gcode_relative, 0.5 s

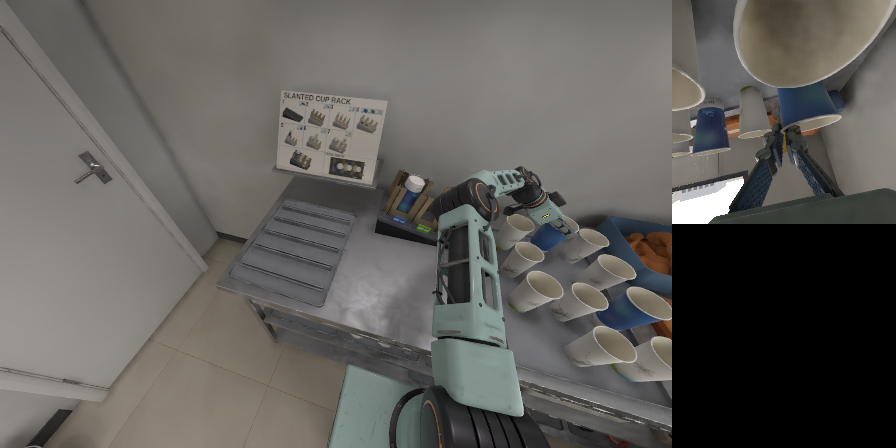R 674 -420 1025, 3 -84 -54, 100 3 0, 6. Base. Head 17 47. Camera -3 158 1571, 65 20 -73, 29 -96 0

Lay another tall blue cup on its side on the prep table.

G91 G1 X-16.3 Y15.0 Z112.5 A5.3 B-0.7 C-1.2 S0.0
